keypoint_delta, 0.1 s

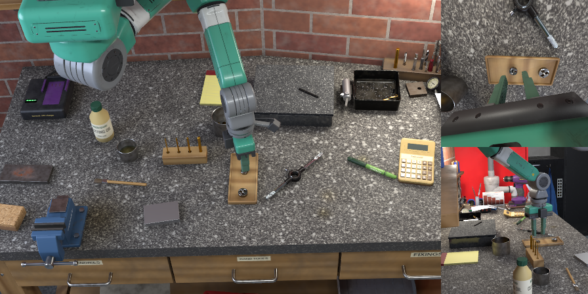R -48 1319 1167, 0 100 1, 20 1 -98, 32. Base. Camera 1372, -6 73 68, 100 8 0

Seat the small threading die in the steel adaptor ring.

R500505500
